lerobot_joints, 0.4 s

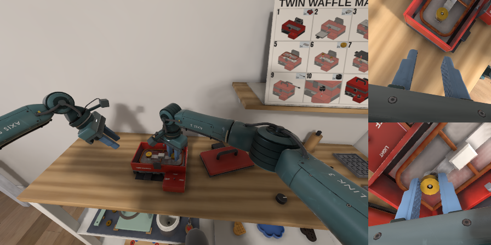R joints 79 -6 -88 55 -101 87 -85, 509 80 67, 0 0 -100, 55 84 0, 25. L joints 62 68 -58 99 -80 75 -41, 484 296 156, 19 -45 -87, -92 -39 0, 36. Torso joints 440. Base. Head 4 36. Camera 117 7 524, 81 6 -58, 7 -100 0
{"right_j1.pos": 78.9, "right_j2.pos": -6.2, "right_j3.pos": -87.7, "right_j4.pos": 55.5, "right_j5.pos": -101.0, "right_j6.pos": 86.5, "right_j7.pos": -85.1, "right_grip.pos": 23, "left_j1.pos": 62.3, "left_j2.pos": 68.1, "left_j3.pos": -58.2, "left_j4.pos": 99.0, "left_j5.pos": -80.1, "left_j6.pos": 74.6, "left_j7.pos": -40.9, "left_grip.pos": 32, "t1.pos": 439.5, "forward.pos": 0.0, "left.pos": 0.0, "turn_left.pos": 0.0, "pan.pos": 4.2, "tilt.pos": 35.6}

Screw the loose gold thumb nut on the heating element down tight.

{"right_j1.pos": 77.2, "right_j2.pos": -5.9, "right_j3.pos": -84.3, "right_j4.pos": 56.3, "right_j5.pos": -104.9, "right_j6.pos": 88.3, "right_j7.pos": -30.7, "right_grip.pos": 21, "left_j1.pos": 62.5, "left_j2.pos": 68.1, "left_j3.pos": -58.2, "left_j4.pos": 99.2, "left_j5.pos": -80.1, "left_j6.pos": 74.7, "left_j7.pos": -40.7, "left_grip.pos": 32, "t1.pos": 438.6, "forward.pos": 0.1, "left.pos": 0.0, "turn_left.pos": 0.0, "pan.pos": 4.2, "tilt.pos": 35.7}
